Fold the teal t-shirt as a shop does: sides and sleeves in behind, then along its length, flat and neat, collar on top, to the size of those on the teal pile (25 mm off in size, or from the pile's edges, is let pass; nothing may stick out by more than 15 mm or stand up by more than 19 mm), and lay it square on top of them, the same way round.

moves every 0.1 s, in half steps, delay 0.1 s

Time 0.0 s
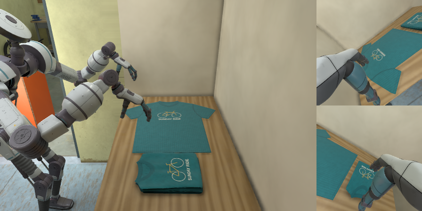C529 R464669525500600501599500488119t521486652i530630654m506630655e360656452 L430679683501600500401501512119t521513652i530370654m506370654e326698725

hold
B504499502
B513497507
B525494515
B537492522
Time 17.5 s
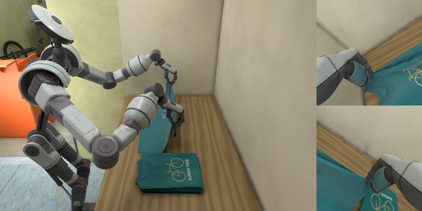C529 R516697552500600501600500501000t522551652i528570654m506568653e439668449 L516696705501600500400501500000t524448651i530428654m505434652e388694710

R452462499 L450464499
R452466499 L451464501
R452470499 L451468501
R452472499 L451472501
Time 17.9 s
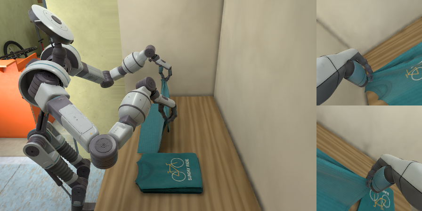C529 R505689552500600501600500501000t522551652i528570654m506568653e438665446 L505688704501600500400501500000t524448651i530428654m505434652e382694714

R454474499e498498498 L455472502
R458476500 L458476500
R462480501 L460478500
R464480501498502500500 L462480501
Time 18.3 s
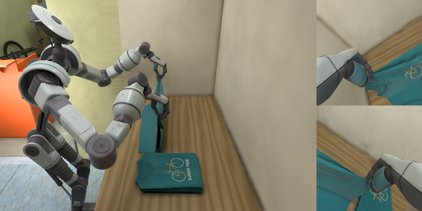C529 R495683552500600501600500501000t522551652i528570654m506568653e437664445 L495682704500600500400500500000t524448651i530428654m505434652e376693718

R464482501 L465484501e481500505
R468486499 L469486502
R480490499 L480490501
R492496501 L490496501
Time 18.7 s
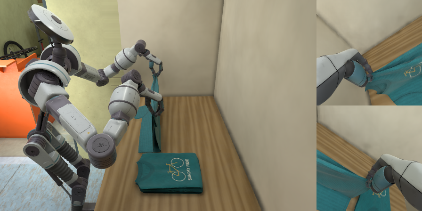C529 R488680552501600500600499500000t522551652i528570654m506568653e437663444 L487679705500600500400500500000t524448651i530428654m505434652e372693719

hold
hold
L502500500
hold
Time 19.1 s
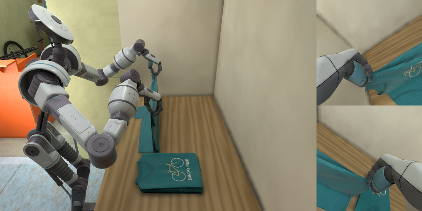C529 R487679552500600500600500500000t522551652i528570654m506568653e437663445 L487679705500600500400500500000t524448651i530428654m505434652e372693719

R504508499 L504506501
R510518499 L510518499
R514526500 L514526500
R516530498 L518528501
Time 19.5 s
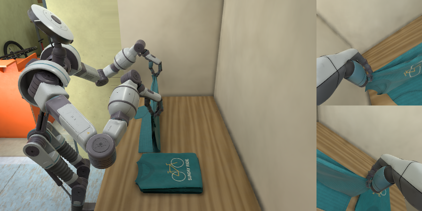C529 R489682552500600500600500500000t522551652i528570654m506568653e436664445 L488681704500600500400500500000t524448651i530428654m505434652e372694718

R518532499 L520530501
R520532499 L520534501
R522532499 L522534501
R527534498 L524536501
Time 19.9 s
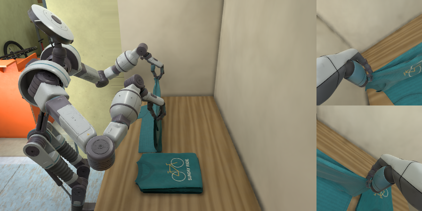C529 R493689552500600500600500500000t522551652i528570654m506568653e435666444 L493688705500600500400500500000t524448651i530428654m505434652e373696716

R529538498 L528536500
R530538500 L532538501
R534538501 L534538501
R536538499 L536538499
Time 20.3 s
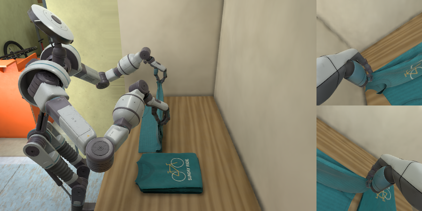C529 R499697552500600500600500500000t522551652i528570654m506568653e434669445 L499696705499600500400499500000t524448651i530428654m505434652e376698713

R538540499 L538540499
R540540500 L540540502
R543540498 L540542500
R545540498 L542540500
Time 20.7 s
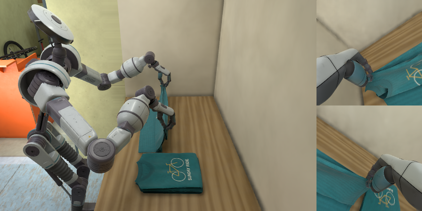C529 R508706552500600500600500500000t522551652i528570654m506568653e435672447 L508705705499600500400499500000t524448651i530428654m505434652e381700709

R546540501e502520514 L544540500
R546542501 L546540501
R545542498 L546542501
R545540498 L545540498
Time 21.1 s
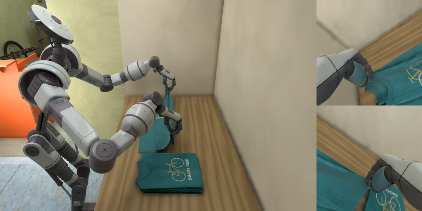C529 R518715552500600500600500500000t522551652i528570654m506568653e436675451 L518714705499600500400499500000t524448651i530428654m505434652e388701705

R544542500 L542542500
R544544500 L542542500
R542542500 L542544500
R542542500 L542542500
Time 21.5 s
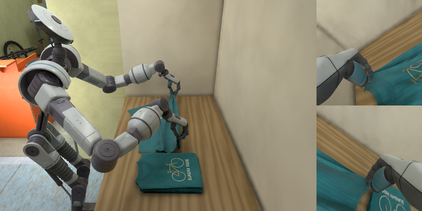C529 R528724552500600500600500500000t522551652i528570654m506568653e438678455 L528723705499600500400499500000t524448651i530428654m505434652e394701700

R543540498 L540538500
R541538498 L538538501
R540534500 L540534500
R540530500 L540530500
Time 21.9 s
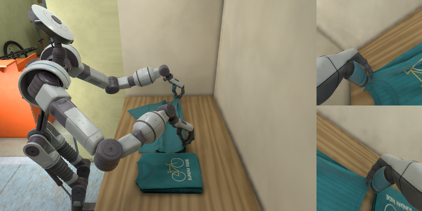C529 R537733552500600500600500500000t522551652i528570654m506568653e440680460 L537732705499600499400499500000t524448651i530428654m505434652e401700695

R538526501 L538526499
R538522501 L536524501
R536520499500500500500 L536520501
R536516501 L536516499
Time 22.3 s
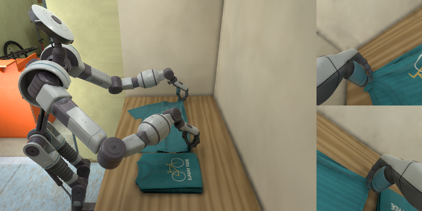C529 R546738552500600500600500500000t522551652i528570654m506568653e442681465 L545738705499600499400499500000t524448651i530428654m505434652e409697690

R535514499 L534514501
R533512499e507508519 L532512501
R528510500 L530510500
R526510500 L526508502
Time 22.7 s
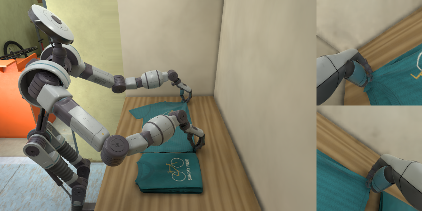C529 R553742552499600500600501500000t522551652i528570654m506568653e445682469 L553741705499600499400499500000t524448651i530428654m505434652e417693687

R518502501 L516504500
R506502501 L506502499
L500502500502500498500
hold
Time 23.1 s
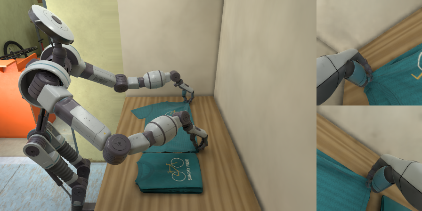C529 R556743552500600500600500500000t522551652i528570654m506568653e446682471 L556742705500600500400500500000t524448651i530428654m505434652e419692685

hold
hold
R502502500t502522491i501483493m501494497 Lt501480492i499518493m501504498
R502504498t501510497i501491497m500498499 L502502500t499492497i499510497m501499500
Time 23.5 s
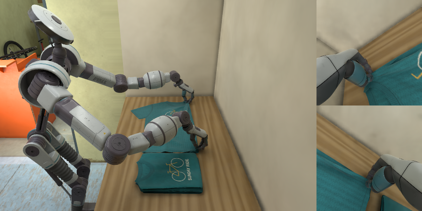C529 R556743552500600500600500500000t522551652i529570654m506568653e446682471 L556742705500600500400500500000t524448651i530428654m506434652e418692685

R506502499t499494501i501502500m500506501 L506502501t498508501i499499499m500492501
R508500499t498494501m500504501 L510500501t497509502i499500500m500494502
R510500501t498489502i500506500m500507501 L510500501t497513502i500496500m500491502
R510502501t498492501i500503500m500502500 L508502499i500497501m500496501
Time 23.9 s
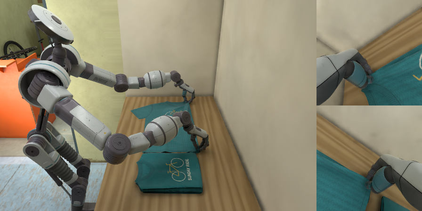C529 R557743552500600500600500500007t522545653i530572654m506573654e446682472 L557742705500600500400500500009t522456653i529427654m506427654e420690685

R510500499t500494500i500504500m500504500 L508500499t500507500i501495500m500495500
R508498499t500499500i500501500m500501500 L510498499t500501500i500499500m500499500
R508500501t501497500i500504500m500504500 L510498499t501503500i500496500m500497500
R510500501t500499500i500502500m500502500 L510502499t500501500i500498500
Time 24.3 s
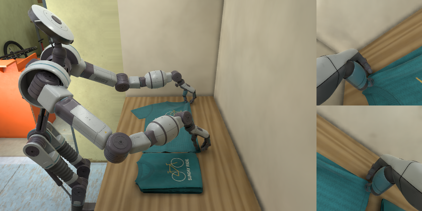C529 R559743552500600500600500500016t521539653i530576654m506576654e447681473 L559742705500600500400500500018t521462653i530423654m506423655e422689683

R510498499t500496500i500505500m500505500 L510500499t500504500i500495500m500495500
R512498500t500499500i500501500m500501500 L510498499t500501500i500499500m500499500
R512496502t500496500i500504500m500504500 L512494500500500500500t500504500i500496500m500496500
R512492502t500494500i500506500m500506500 L514492500t500506500i500494500m500494500
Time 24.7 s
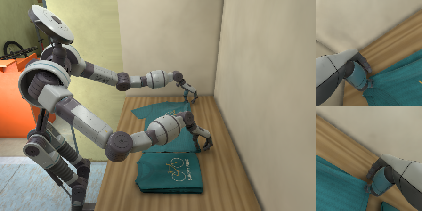C529 R562742552500600500600500500023t521536653i530579654m506580654e448681475 L562741705500600500400500500025t521465653i530420654m506419655e425686682

R514486498t500490500i500510500m500510500 L514486500t500510500i500490500m500490500
R512480498t500489500i500511500m500511500 L512480500t500511500i500489500m500489500
R508470499t500489500i500511500m500510500 L510468501t500510500i500490500m500491500
R502462500m500507500 L502462500m500494500
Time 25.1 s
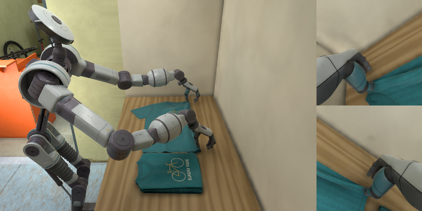C529 R564738552500600500600500500047t521525653i530592654m506592654e450679475 L564737705500600500400500500048t521476653i530407654m506407655e428683682

R492456501 L492456499
R484458500 L482460499
R486474500 L486474502
hold
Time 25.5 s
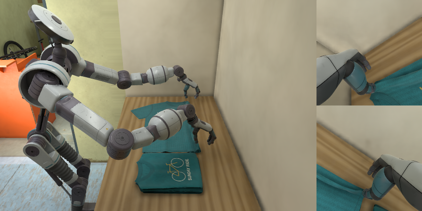C529 R562730552500600500600500500055t521521653i530596654m506596654e450676472 L562729705500600501400500500054t521479653i530404654m506404655e425684684

hold
L502502498
hold
hold
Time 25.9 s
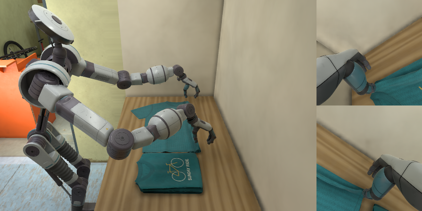C529 R562730552500600500600500500055t521521653i530596654m506596654e450676473 L562729705500600500400500500055t521479653i530404654m506404655e425684684

R498498500
hold
R500500500 L500500500
hold
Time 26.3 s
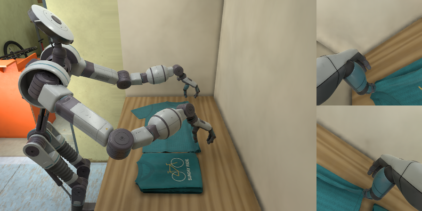C529 R562730552500600500600500500055t521521653i530596654m506596654e450676472 L562729705500600500400500500055t521479653i530404654m506404655e425684684

hold
R469492502i500499500m500499500 L469492502i500501500
R437488503t500501500e473510462 L439486503t500499500m500501500
R423486503e470512457 L422486507
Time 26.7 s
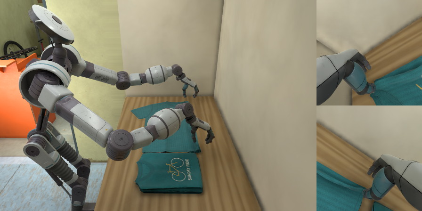C529 R556729552500600500600500500054t521520653i530595654m506595654e448677468 L556728705500600501400500500054t521480653i530405654m506404655e419689688

R425486503i500499500m500499500e471508462 L423486505i500501500
R427492502t500503500i500499500 L425494503m500501500
R429500502t500501500m500499500 L429500504t500499500i500501500m500501500
R429502504t500503500i500498500m500499500 L427502504
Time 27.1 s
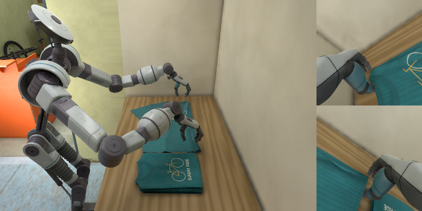C529 R539727553501600500600499500051t521523653i530594654m506594654e441678460 L539726706501600501400501500052t521479653i530406654m506406655e403698696

R429500502t500499500i500499500 L427500502
R425502501 L423502503
R423508501t500499500 L423508501
R425512501 L423514501
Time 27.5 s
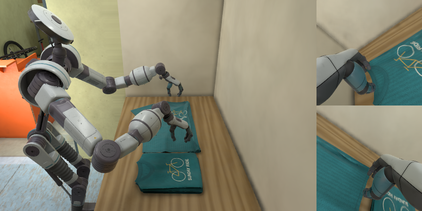C529 R523727553501600500600499500051t521522653i530593654m506594654e435679453 L523726706501600501400501500051t521478653i530406654m506406655e388704702

R427516500 L423516499
R427520500 L425520499
R429522500 L429524500
R435524501e470516482 L433526501
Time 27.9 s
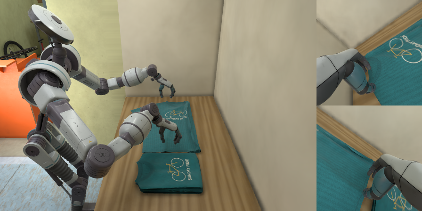C529 R507731553500600500600500500051t521522653i530593654m506594654e429681448 L507730706501600501400501500051t521478653i530406654m506406655e372708706

R441530500e470518484 L439530501
R447542501 L447542501
R454550499 L456554498
R472544500 L474544500
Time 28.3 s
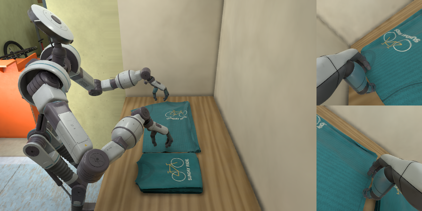C529 R495740553500600500600500500051t521522653i530593654m506594654e423685445 L495739706500600501400500500051t521478653i530406654m506406655e358711707

R492528501 L492528501
R502518500 L500518500
R502516498 L500516500
L500506500
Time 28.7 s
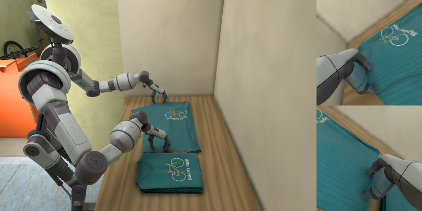C529 R494745553500600500600500500051t521522653i530593654m506594654e422687445 L494744706500600500400500500051t521478653i530406654m506406655e356712706

hold
Ri500501500 L500502500
hold
hold
hold
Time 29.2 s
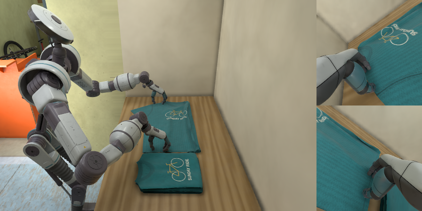C529 R494745553500600500600500500051t521522653i530594654m506593654e422687445 L494744706500600500400500500051t521478653i530406654m506406654e356712706

R502502502
hold
Ri500500501
R500502500
hold
Ri500501500m500501500
Rt500501500i500498500m500500501
R500504500t501506499i500494499m500498500 L500502500t501492499i500505499m500503499
Rt501515498i500489498m500495499 Lt502481497i500512498m500506499
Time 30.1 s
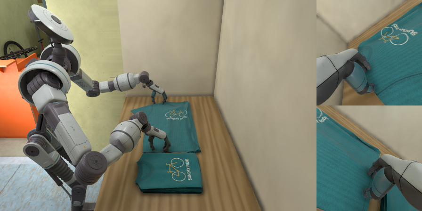C529 R494745553500600500600500500050t521522653i530593655m506593655e422687445 L494744706500600501400500500051t521478653i530406654m506406654e356712706

Rt502526494i500482496m500491497 Lt502471494i500518497m500510498
R500504500t502528493i500482495m500490497 Lt502473493i500518496m500510498
Rt501518495i500488497m500492498 Lt501484496i500512498m500509499
Ri500493499m500494500 Lt500494499i500507499m500507500
